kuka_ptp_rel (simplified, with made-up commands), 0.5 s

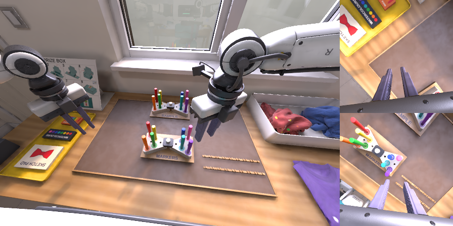R joints 117 30 -106 116 -69 79 51, 368 -89 197, 1 1 -100, 50 -87 0, 40. L joints 122 75 -120 117 98 -88 -80, 380 360 159, 0 0 -100, 87 -50 0, 25. Torso joints 319. Base. Camera 150 8 528, 68 6 -73, 10 -100 0

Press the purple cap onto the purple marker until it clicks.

R: PTP_REL {A1 1.94, A2 20.13, A3 -3.05, A4 4.98, A5 -2.95, A6 5.59, A7 -13.73}
L: PTP_REL {A1 -0.14, A2 0.01, A3 -0.08, A4 -0.05, A5 -0.10, A6 0.17, A7 -0.06}
SET_torso({t1 1.0})
